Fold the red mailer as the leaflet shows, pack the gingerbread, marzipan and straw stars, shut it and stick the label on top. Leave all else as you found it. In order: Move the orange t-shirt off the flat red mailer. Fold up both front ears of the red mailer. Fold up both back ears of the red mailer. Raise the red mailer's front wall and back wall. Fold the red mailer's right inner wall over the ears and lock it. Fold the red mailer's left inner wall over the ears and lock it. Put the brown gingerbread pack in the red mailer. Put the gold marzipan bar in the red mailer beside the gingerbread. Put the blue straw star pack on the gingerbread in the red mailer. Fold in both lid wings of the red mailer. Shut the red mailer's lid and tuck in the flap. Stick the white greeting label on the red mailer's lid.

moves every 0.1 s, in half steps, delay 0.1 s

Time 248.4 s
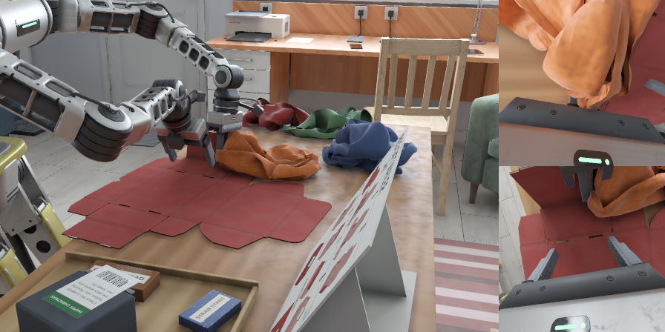C520 R460619584518588544593500463094e432571490 L476627605493599485459484410003e427543651

R493500488497488501500 L484502502509480497500e496486507
R493502488497490501500 L487500498508484496500e502484501
R495502489497490501496 L489500498508486496500e498492503
R493500488498490503500 L493502500505488496500e498496503
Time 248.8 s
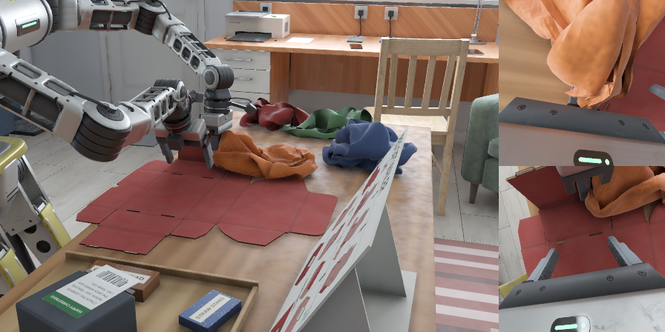C520 R459620582514589543596499471094e432571488 L473627605496599491472490405003e427540653

R495500489499490502500 L496502502504492498500
R497502493
L500502500
R500500500
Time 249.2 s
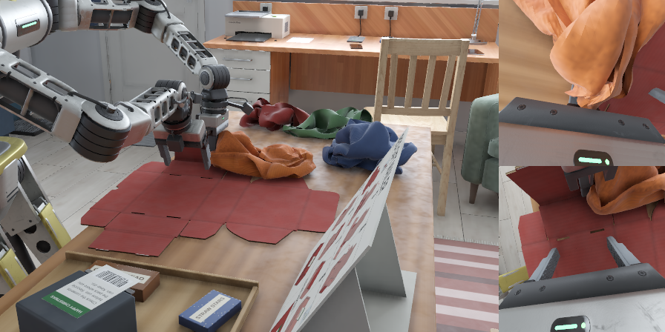C520 R458620580510590543597500477090e432570486 L472627605497600493477493403003e426539653

hold
hold
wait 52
R492516509
R481532518
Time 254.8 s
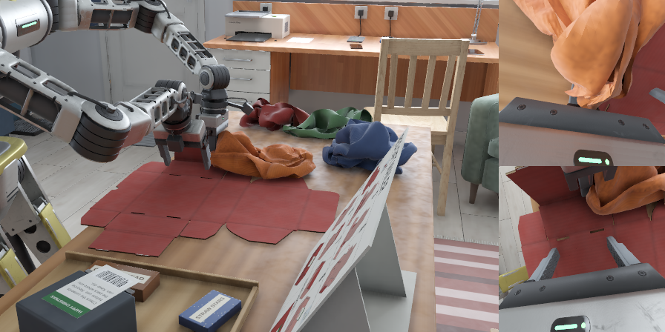C520 R458620580510590543597500477090e432570486 L471627605497600493477493403003e426539653

R475540524
R479536522
R487528513
R498520503
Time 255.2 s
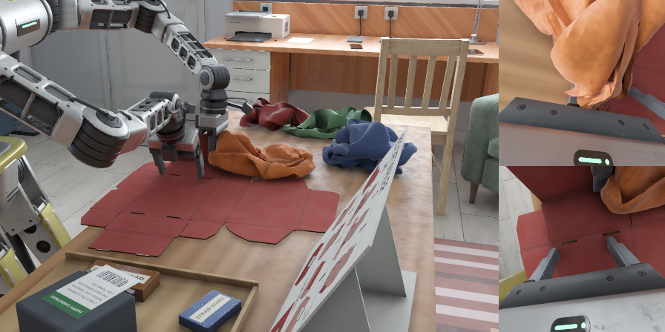C520 R453628584510590543597500477090e430574490 L471627605497600493477492403003e426539653

R500516500
R500518500
R498522499
R499526497
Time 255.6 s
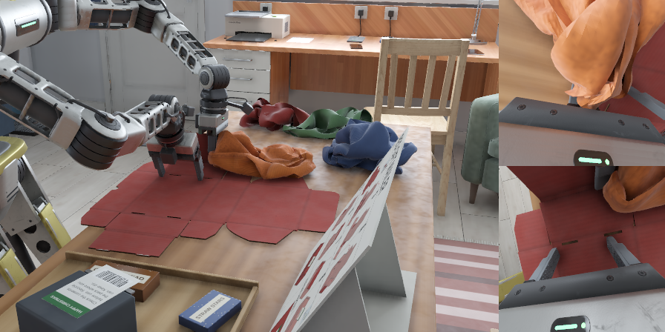C520 R453629584511589544597500477090e430575491 L471627605497600493477493403003e427539653

R499528497
L500502500499500497510
L500504500499500497509
hold
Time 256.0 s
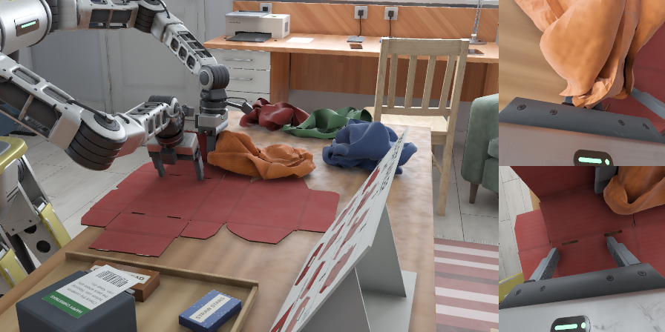C520 R453629584511589545597500477090e429575490 L471627605498600493477493403013e426539653

R498528499496500502500 L503502499
hold
hold
hold
L495502504503500499500
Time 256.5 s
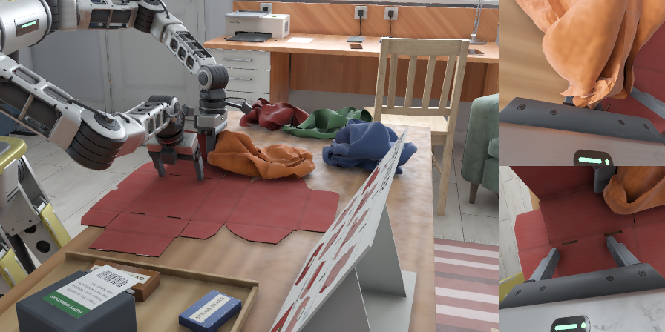C520 R453629584511589544597500477090e430575491 L471627605498600493477493403012e426539653

L488504507
L482506510504500501500
L482508510506502499500
L488506507
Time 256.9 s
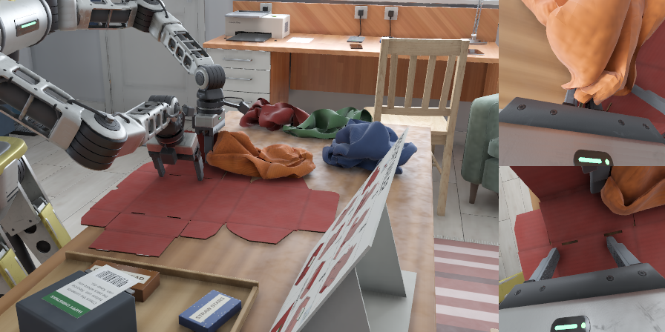C520 R453629584511589544597500477090e430575491 L469628606499600495477495403012e425539654

L494504506502500501500
hold
L501504503
hold
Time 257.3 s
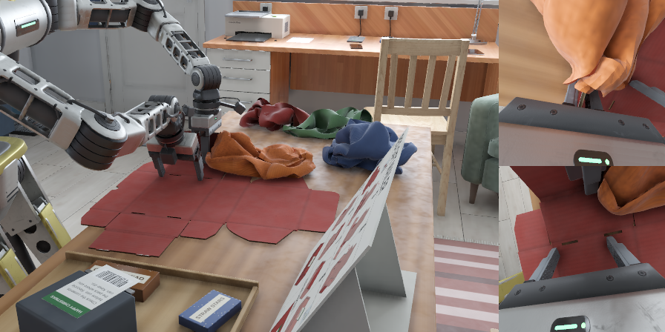C520 R453629584511589544597500477090e430575491 L468628607500600496477496403013e424539655

hold
hold
R499530497
hold
R499532497
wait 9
L501504503502500501494
hold
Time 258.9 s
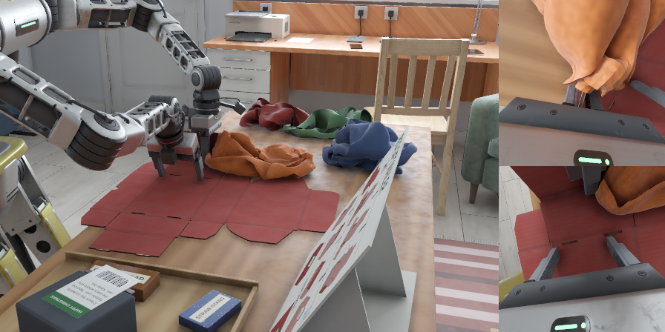C520 R453629584511589544597500477090e429575490 L468628607500600496477496403013e425539655

R499532497
hold
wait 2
L504504505
L507508504
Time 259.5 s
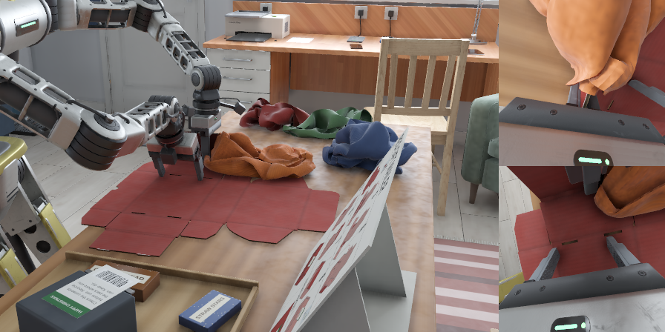C520 R453629585511589545597500477090e429575491 L467628606499600495477495403006e425539655

L509508504
L515506503
L519504500
L522502500
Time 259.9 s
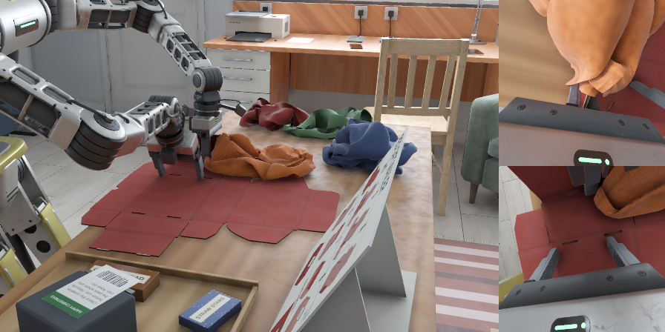C520 R453629585511589545597500477090e429575491 L468629606498600496477496403006e425539654

L525500498502498497500
L527500499
L524502496499498497496
L525502498499500497497
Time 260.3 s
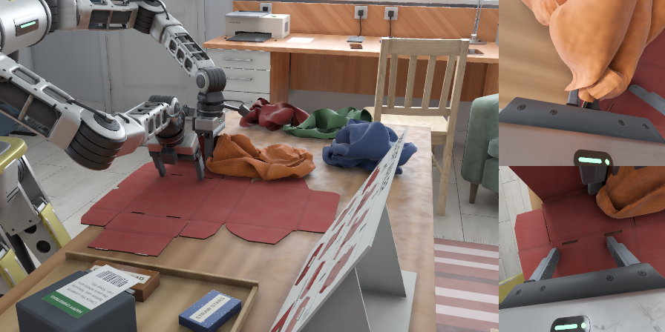C520 R454629585511589545597500476090e429575491 L470629606498600497477496403005e426540653

L528500497501498496503
L528500497
R502502501500500500500 L499504502499500502500
hold
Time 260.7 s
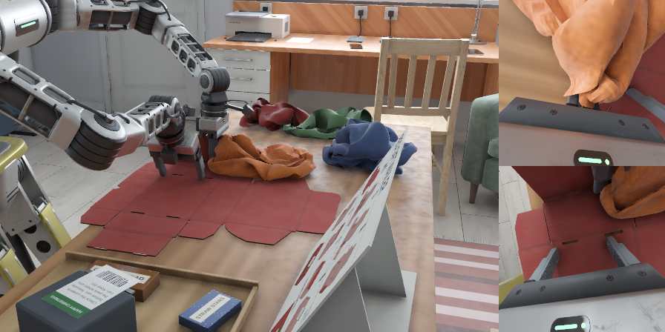C520 R454629585511589545597500476089e429575491 L472629605498600496477496403006e427540652

hold
hold
hold
hold
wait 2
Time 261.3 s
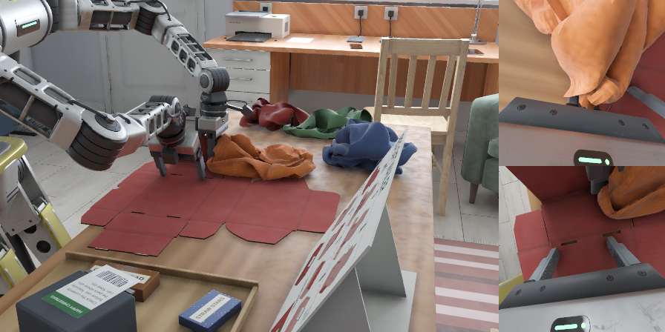C520 R454629585511589545597500476090e429575491 L471629606497600495477495403005e427540652

hold
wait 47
R500508500 L500502500503500499515
R500512500
R500514500
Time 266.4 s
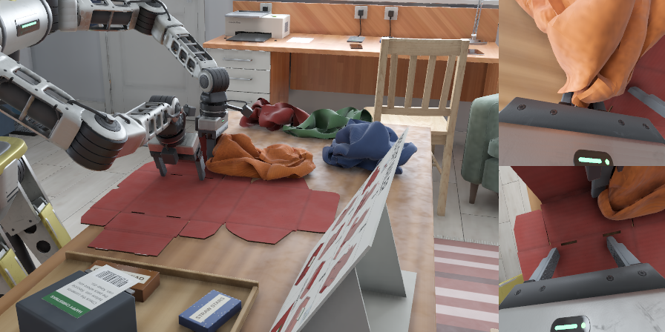C520 R454629585512589545597500476090e429575491 L471629606498600496477496403021e427540652

L496500499497500501500
L475488510486500503500
L454476523475502505504
L458466527473502504500
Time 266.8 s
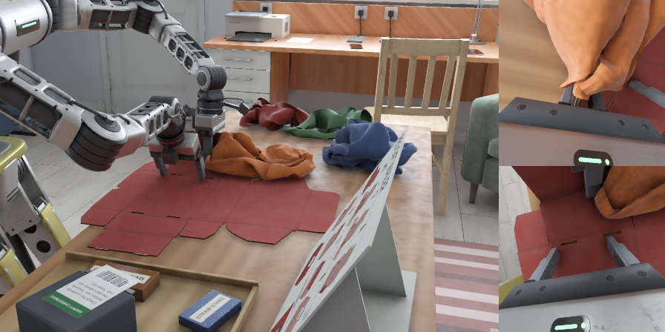C520 R454629585512588545597500476090e429575490 L468627607496599490476489403025e424540655

L472464525475500505500
L482462520475500505500
L486464522478500505500
L491464525484506502500
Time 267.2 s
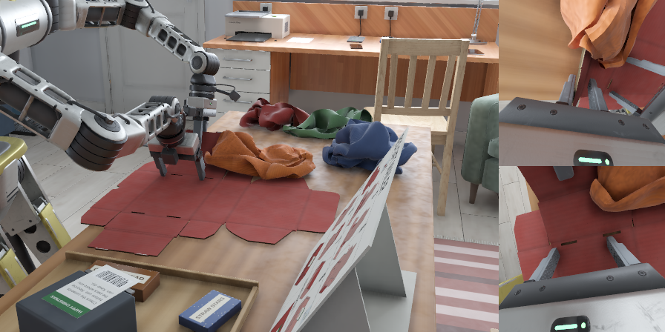C520 R454629585512588545597500476090e429575490 L461619613493596471477470407025e412539666

L495464526489514495500
L497468522490522489500
L500476519488528485500
L501480517486530481500
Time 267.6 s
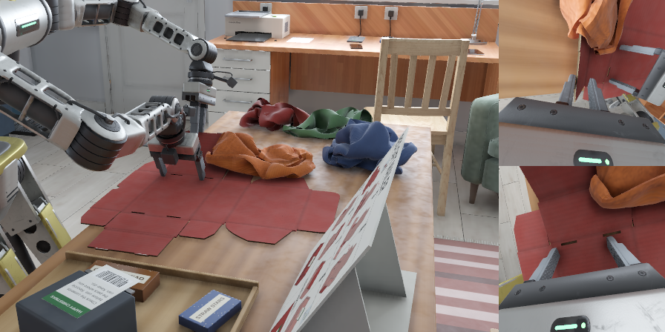C520 R454629585512588545597500476090e429575490 L460612617494593464464464414025e405537671

L502482518486530481500
L506486520486532481500
L509490523485532483500
L508494524485532483500
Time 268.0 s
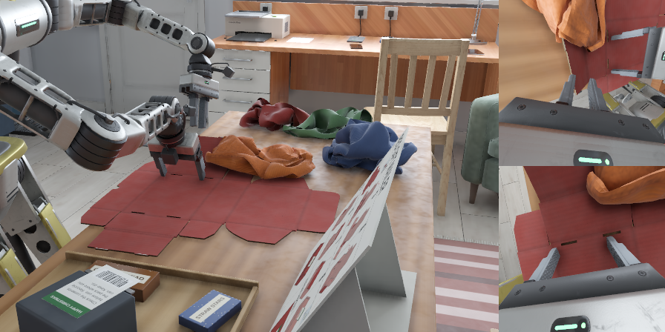C520 R454629585512588545597500476090e429575490 L461608621497589455440462429025e399538673

L510498525486530481500e496500502
L512502525486530481500
L515504522486532481490
L514512519488532482500
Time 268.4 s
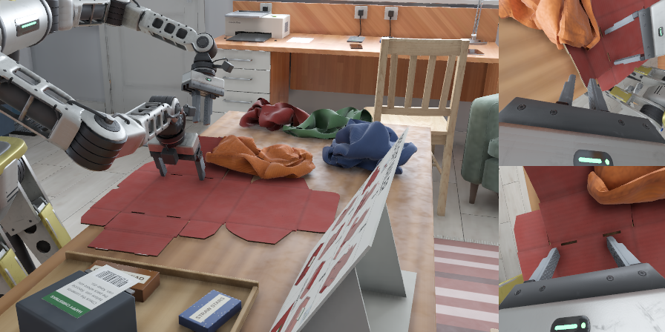C520 R454629585512588545597500476090e429575490 L463608627498584446421465449025e398538674

L513516516488532482484
L513520509486532481500
L511524502486532481495
L509526497486530481500
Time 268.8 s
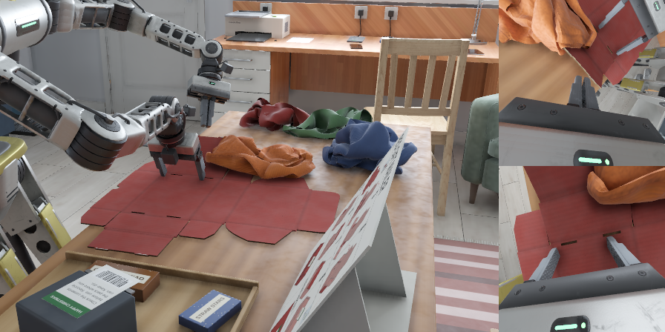C520 R454629585512588545597500476090e429575490 L465611629495579439408473473000e401541672

L507526493486530481500
L507526490486532481500
L507524490486532481500
L507524490486532481500
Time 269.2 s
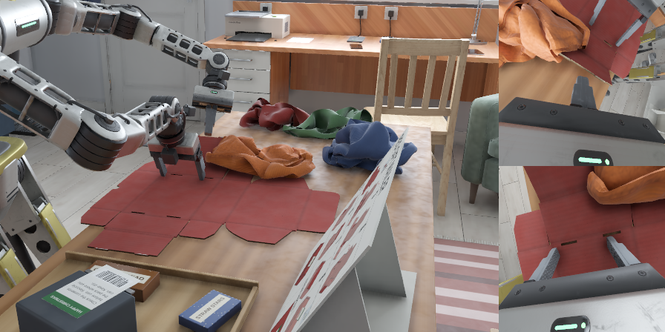C520 R454629585512588545597500476090e429575490 L467617627490573432401485498000e406546669

L505524489486530481500e531520478
L506530487488528485500e528522473
L508530484490522486500e528526473
L499522468490514493500
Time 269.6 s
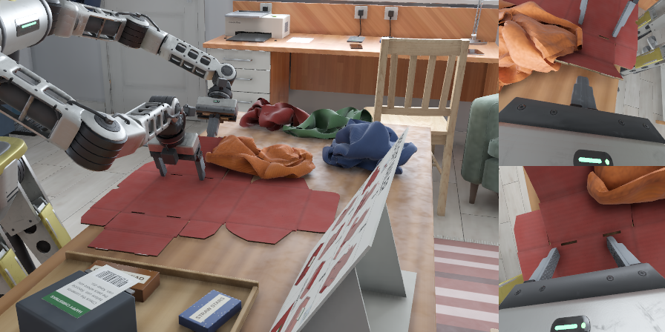C520 R454629585512588545597500476090e429575490 L468622625484568428402498520000e412552664

L491506456491504499500
L489496452
L491488458
L493482464
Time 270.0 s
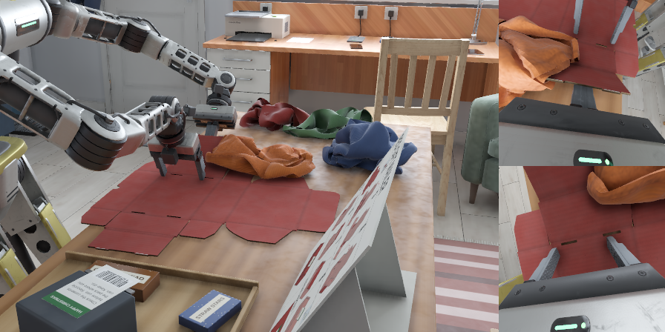C520 R454629585512588545597500476090e429575490 L466623616483564426403501523000e413554662

L491478466
L493476467
L494478470
L495486482
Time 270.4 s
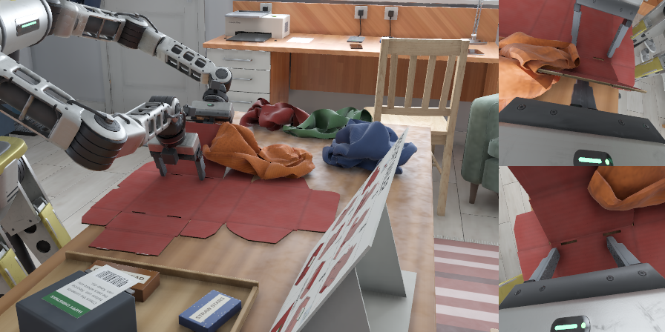C520 R454629585512588545597500476090e429575491 L465618609483565426403501523000e411552664

hold
hold
hold
hold
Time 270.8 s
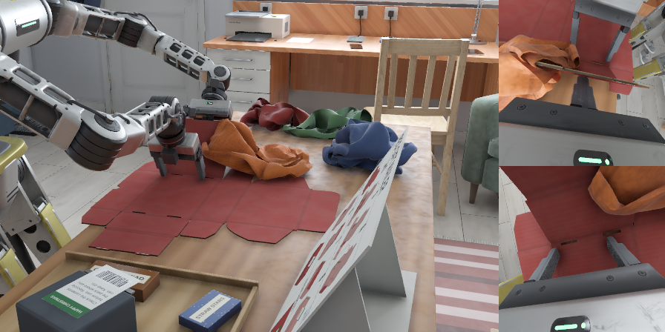C520 R454629585512588545597500476090e429575491 L464617607483565426403501523000e410551665

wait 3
L501504503
L497512527508500498500e496490507
L494520553519500496500e490484512
L491518573526500493500e474476521
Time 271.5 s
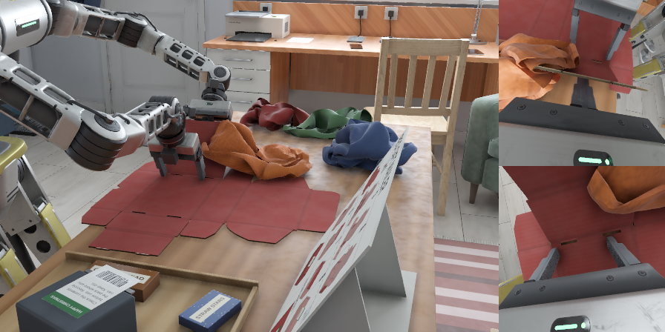C520 R454629585512588545597500476090e429575490 L464618609483566427403501523000e410551665

R501510498 L488512573529500493500e470474524
R501494498 L493506555530500494500e479476517
R499478504499500502476 L502500530528500494500
R495474526503500499500 L504498512517500497500
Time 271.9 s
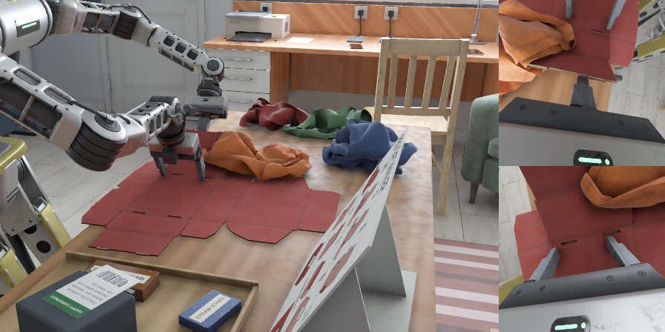C520 R454629585511589545597500476090e430575490 L462621623487581442403501523000e405546669

R490484548504498498460
R488494559506498499475
R490500556
R492514533503500499500
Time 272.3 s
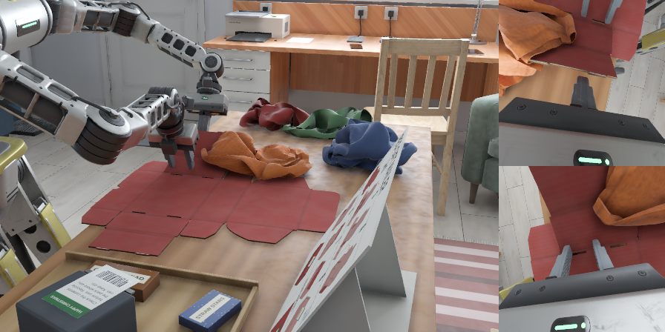C520 R452625593511588547597500477040e430575497 L462621625488585448403501523000e405544670

R497526512
R500528500
R501528496 L498500496501500498500
R500514500 L495492482504500498500
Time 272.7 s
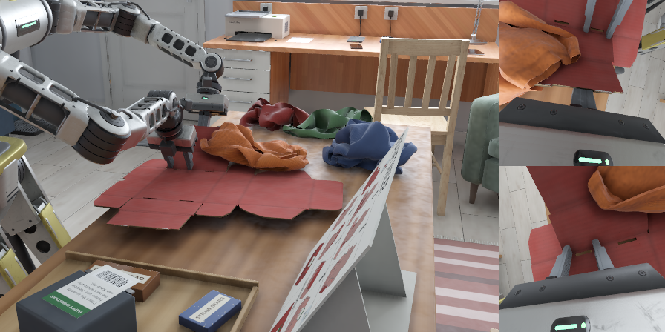C520 R452629598512587548597500477040e428577501 L462621625488585448403501523000e405544670

L492484468506500499500
L493484464504500501500
L493486467
L491488466500500500500
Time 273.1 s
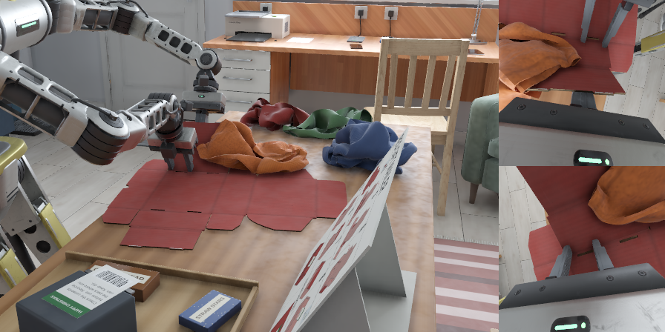C520 R452629598511587549597500477040e428577501 L461618619489587451403501523000e404543670

L491492463
L491496458
L492498457
L492504454
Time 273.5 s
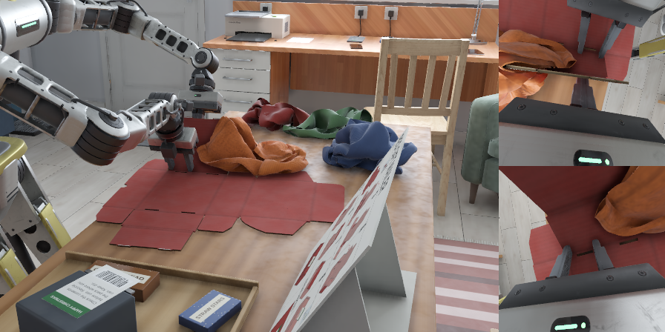C520 R452628597511586549597501477040e428577500 L459616613489587452403501523000e405543670

L490510453e515500491
L489518452
R498524511 L487528451
R496516507 L486534455
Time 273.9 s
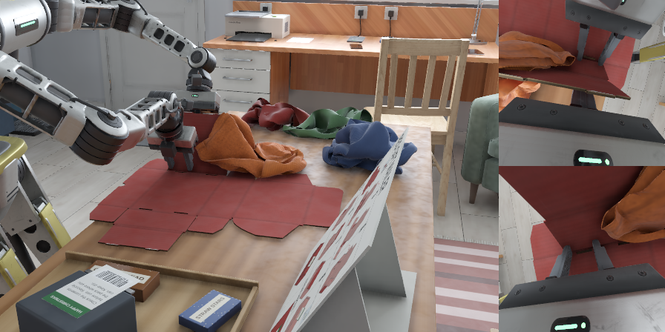C520 R452627596511586549597501476040e429576499 L458615608491588452402502522000e406542669

R493508496498498499510
R491506458490500501500
R491502430484500502500e509488451
R495510442489500502500
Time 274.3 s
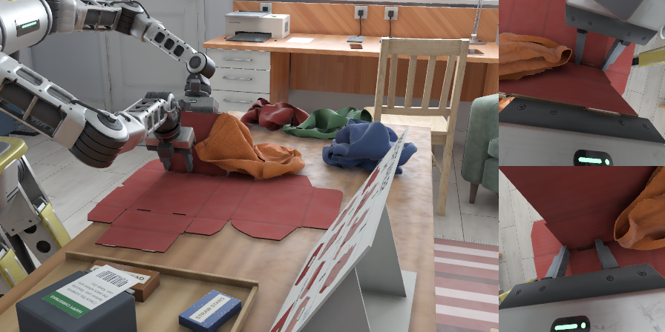C520 R450628592511588547597500476050e429577496 L457618603489586451403501523000e408543668

R498520475 L500502500504500498500
R496518495 L499502494515500495500
L498504489526500493500
L497514483520500494500
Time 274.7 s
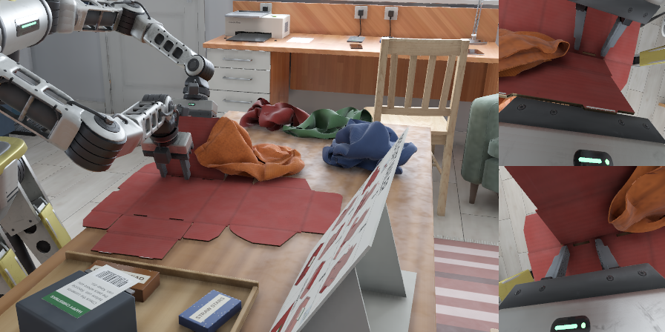C520 R450629585511590543597500476050e429576490 L456619602490589455403501523000e409543667

L495522485
R498514499 L494528484
L493532481
L492532480
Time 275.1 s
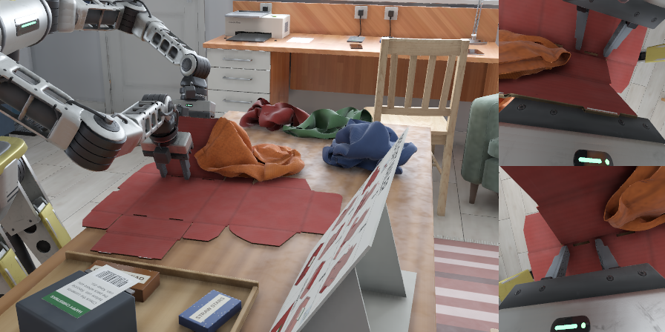C520 R450629585511590543597500476050e429576490 L456620600494593463403502522000e411542666

hold
hold
hold
hold
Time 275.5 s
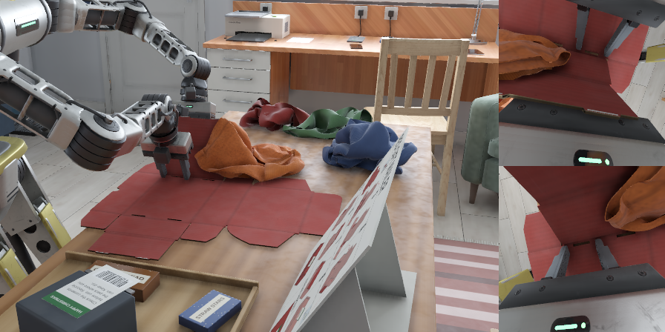C520 R450629584511590542597500476050e429576490 L457620600493592463403502523000e411543666

hold
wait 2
L497506501502500501500
L505486522501500498500
L513476547501498496500
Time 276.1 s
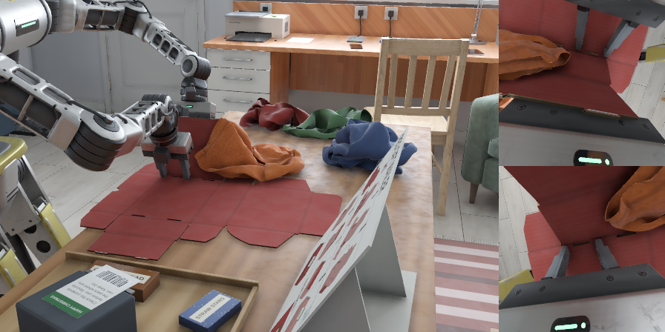C520 R450629584511590543597500476050e429576490 L456620600492592462403502523000e411543666

L518476564497498498500
L522498572487500506500
L526518574476502511500e491512503
L522524569480500508500e501510498
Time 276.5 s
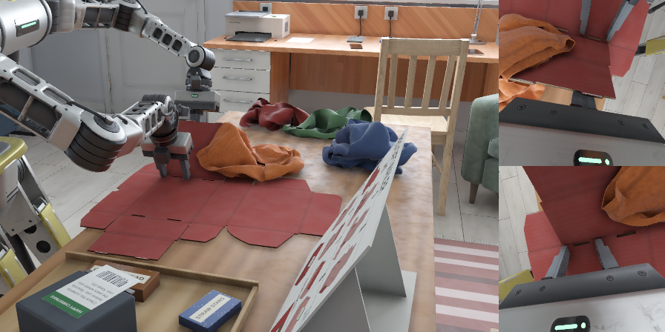C520 R450629584511590543597500476050e429576490 L460616612493591459403502523000e406542670

L516518556
L509512534500500500500
hold
hold
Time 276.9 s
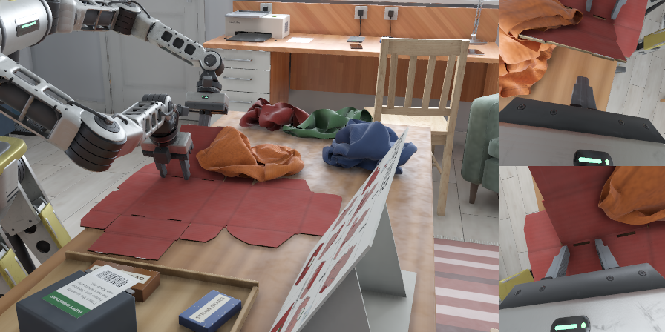C520 R450629584511590543597500476050e429576490 L463620624489586451403501523000e406543670

hold
hold
hold
L499500502
L485494512499498502500
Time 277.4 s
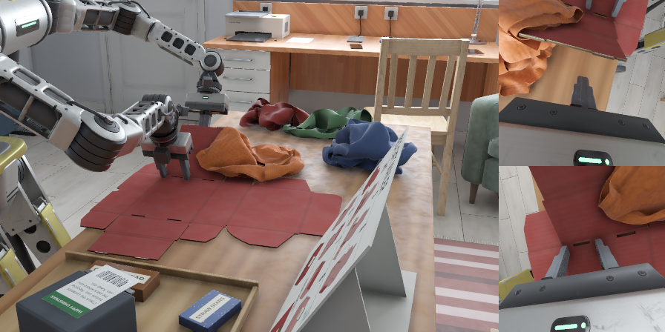C520 R450629584511590543597500476050e429576490 L463620624489587451403501523000e406543670

L470488524498492503500
L469488522495482508500
L477492513490472515500
L480496508489468517500
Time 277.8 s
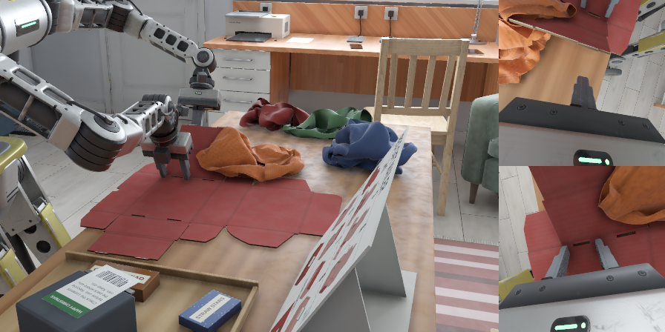C520 R450629584511590543597500476050e429576490 L457618628490585448401497514000e400542673

L481496507487468516500
L481494507487468516500
L481494504489466517510
L480494501489466517507
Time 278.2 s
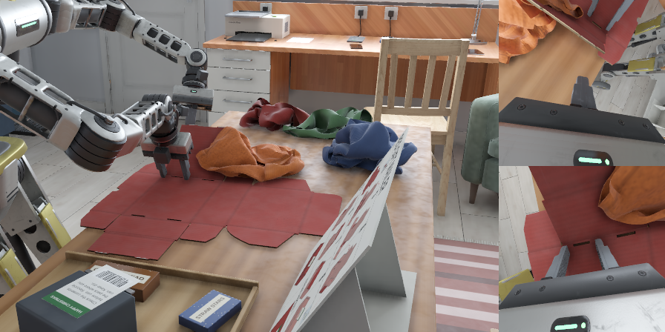C520 R450629584511590543597500476050e429576490 L453616629495579439402485490000e394541675

L480496501490468515510
L479496498490468515500
L481496497487468516516
L481496497487468516500
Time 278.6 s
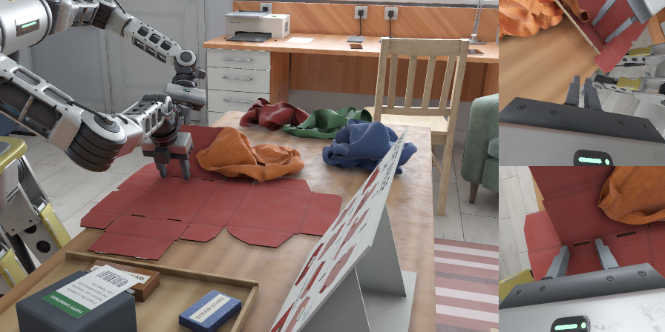C520 R450629584511590543597500476050e429576490 L449615629502574433409473468016e386540677

L480496494489468517506
L483496489489468517500
L484496487489468517506
L485496486488468514500
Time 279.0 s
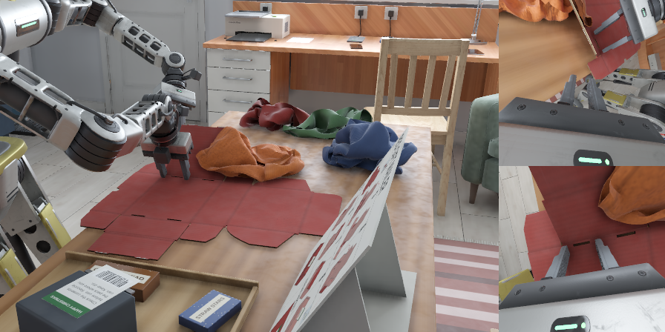C520 R450629584511590543597500476050e429576490 L444614627510568428423459450028e380538679

L488496482488468514506
L490498482489468517500
L493498481489466517500
L496498481489466517500
